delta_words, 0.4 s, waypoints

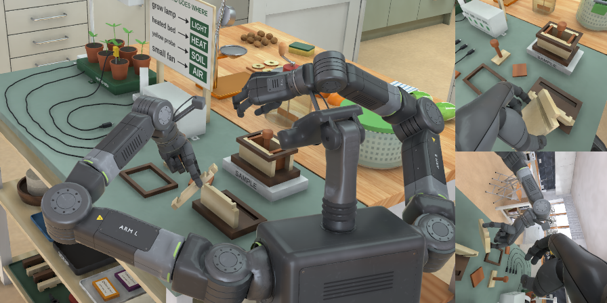R 84 646 1414, -31 73 60, -95 -18 -27, 26, tips 15 26 124, 24 67 126, 6 68 126, -10 40 66, -21 39 59. L -30 819 1391, 48 83 -29, 2 -34 -94, 44, tips 15 -5 124, 15 -83 125, 7 -45 63, -10 -42 56, -22 -42 51. Base. Camera 947, 2 47 88, 100 -5 0

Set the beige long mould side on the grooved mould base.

R left 9 down 19 near 27 tipaway 0t500500500i500500500m500499500r500500500l500500500 L right 22 up 32 away 17 tipnear 13 ccw 19 tipright 12 close 15t501487500i501512499m500500500r500500500l500500500 B500500500
